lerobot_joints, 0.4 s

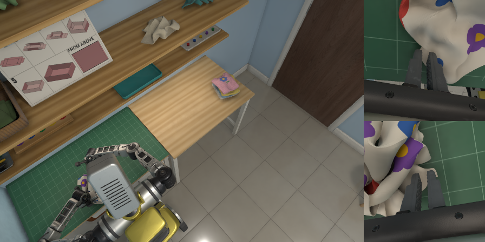R joints 70 0 -88 48 -89 60 -45, 531 84 776, 2 42 -91, 100 -4 0, 11. L joints 55 50 -80 118 -117 84 59, 348 177 774, 0 -2 -100, -14 -99 2, 9. Torso joints 375. Base. Camera -280 -73 2303, 38 -32 -86, -68 -73 -3
{"right_j1.pos": 70.0, "right_j2.pos": 0.4, "right_j3.pos": -87.6, "right_j4.pos": 48.4, "right_j5.pos": -88.8, "right_j6.pos": 59.7, "right_j7.pos": -44.9, "right_grip.pos": 10, "left_j1.pos": 55.3, "left_j2.pos": 50.2, "left_j3.pos": -79.9, "left_j4.pos": 118.2, "left_j5.pos": -116.6, "left_j6.pos": 84.4, "left_j7.pos": 58.8, "left_grip.pos": 8, "t1.pos": 375.1, "forward.pos": 0.0, "left.pos": 0.0, "turn_left.pos": 0.0}

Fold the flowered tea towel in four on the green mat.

{"right_j1.pos": 70.0, "right_j2.pos": 1.2, "right_j3.pos": -88.2, "right_j4.pos": 50.8, "right_j5.pos": -89.5, "right_j6.pos": 59.5, "right_j7.pos": -42.8, "right_grip.pos": 0, "left_j1.pos": 55.1, "left_j2.pos": 49.1, "left_j3.pos": -80.2, "left_j4.pos": 117.9, "left_j5.pos": -117.2, "left_j6.pos": 84.6, "left_j7.pos": 59.5, "left_grip.pos": 0, "t1.pos": 374.7, "forward.pos": 0.1, "left.pos": 0.0, "turn_left.pos": 0.0}
